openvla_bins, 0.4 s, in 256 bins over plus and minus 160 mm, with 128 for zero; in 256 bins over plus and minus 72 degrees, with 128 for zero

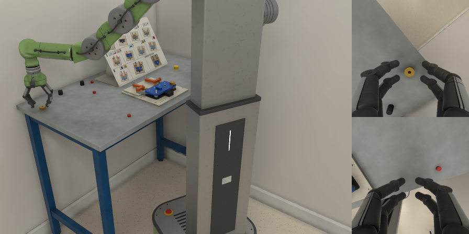R 138 -276 1932, 1 88 48, 84 -27 48, 20, tips 18 -18 146, 18 18 147, -18 18 147, -18 -18 147. L -614 -64 1659, 1 88 48, -99 9 -14, 47, tips 18 32 146, 18 -31 147, -18 -31 146, -18 31 146. Base. Camera 776, -1 -88 -48

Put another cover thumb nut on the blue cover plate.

128 127 128 128 128 128 35 128 129 128 128 126 127 128 127 128 128 130 127 129 134 131 128 128 129 79 128 124 128 128 134 128 128 132 128 128 124 128 128 128 128
